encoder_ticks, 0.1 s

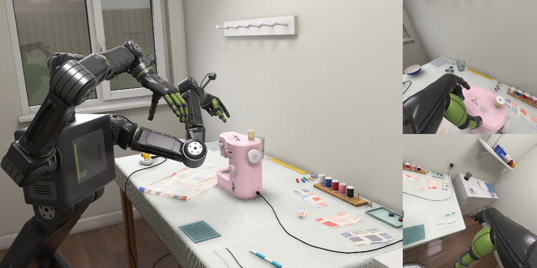R joints 136 8 -82 96 -80 98 -91, 355 66 464, 0 0 -100, 100 0 0, 96, tips 15 -12 123, 21 106 124, 4 106 125, -13 107 122, -28 104 102. L joints 68 13 49 117 -44 -104 14, 359 605 352, 57 9 -81, 14 -99 -2, 47, tips 15 -4 124, 16 -89 126, 6 -43 74, -10 -40 65, -21 -39 59. Torso joints 373. Camera 939 -1101 718, -37 90 -23, 93 36 -6
3596,2133,1114,3135,1137,3164,1017,96,15,-12,123,21,106,124,4,106,125,-13,107,122,-28,104,102,2820,2201,2606,3376,1545,865,2208,47,15,-4,124,16,-89,126,6,-43,74,-10,-40,65,-21,-39,59,373

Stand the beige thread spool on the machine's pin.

3596,2133,1114,3134,1137,3164,1016,96,15,-12,123,21,106,124,4,106,125,-13,107,122,-28,104,102,2877,2194,2627,3404,1496,860,2126,47,15,-4,124,16,-90,126,6,-44,73,-10,-40,65,-21,-39,59,372
